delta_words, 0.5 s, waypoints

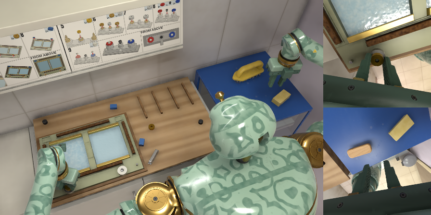R 452 878 764, 0 100 0, 99 0 11, 28. L -326 1036 407, 0 100 0, 98 0 -20, 25. Base. Camera 1938, 1 81 59, 100 -1 0

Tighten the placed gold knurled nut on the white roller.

R right 0 L right 0 cw 29 close 25 B500500500
